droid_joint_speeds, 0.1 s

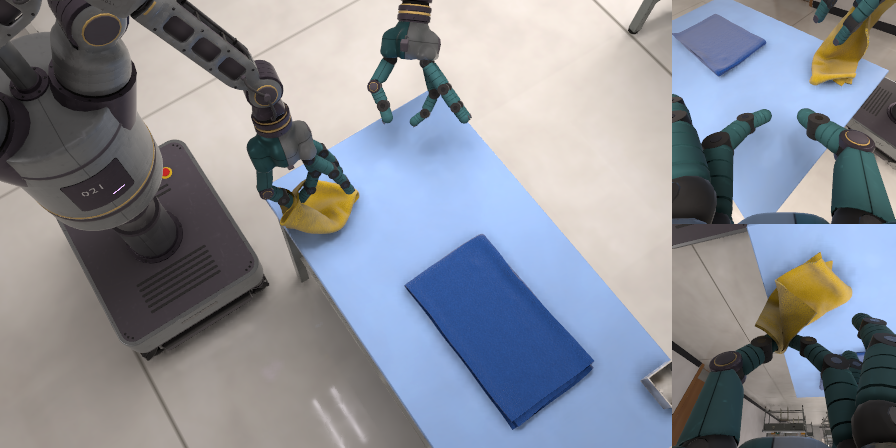R joints -75 71 -19 95 -16 30 -3, 447 398 946, 31 -6 -95, 16 99 -1, 2, tips 0 -18 233, 37 124 232, 0 12 235, -37 125 232. L joints 90 53 19 74 28 68 -56, 393 754 919, 60 -54 -59, -71 -70 -9, 44, tips 0 38 232, 37 -162 209, 0 -34 234, -37 -162 208. Torso joints 213. Camera 1093 176 2396, -34 17 -93, 54 84 -5

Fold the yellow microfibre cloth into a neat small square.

[0.02, 0.04, -0.02, -0.12, 0.11, 0.10, 0.16, 1.00, 0.000, 0.011, -0.010, 0.000, 0.000, 0.000, 0.000, -0.016, -0.011, 0.000, 0.000, 0.000, 0.60, -0.18, 0.25, 0.85, 0.43, -0.27, -0.62, 0.78, 0.000, 0.000, 0.000, 0.000, 0.000, 0.000, 0.000, 0.000, 0.000, 0.000, 0.000, 0.000, 0.000]
